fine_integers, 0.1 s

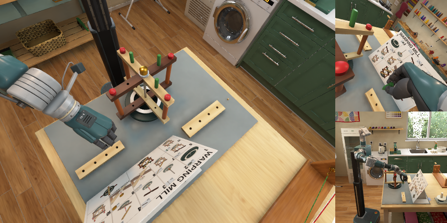R 630 -122 212, 3 2 -100, 74 67 4, 4, tips 16 37 125, 21 56 126, 4 55 126, -12 69 122, -28 71 109. Base. Camera 833 -50 726, -35 24 -91, 40 91 9
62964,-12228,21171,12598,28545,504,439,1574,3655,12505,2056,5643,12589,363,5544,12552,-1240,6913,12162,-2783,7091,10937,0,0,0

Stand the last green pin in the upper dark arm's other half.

61163,-10596,25980,12861,28335,644,0,1523,5220,11991,2020,4865,12347,436,4795,12170,-1247,6940,12167,-2775,7077,10936,-9,1,2
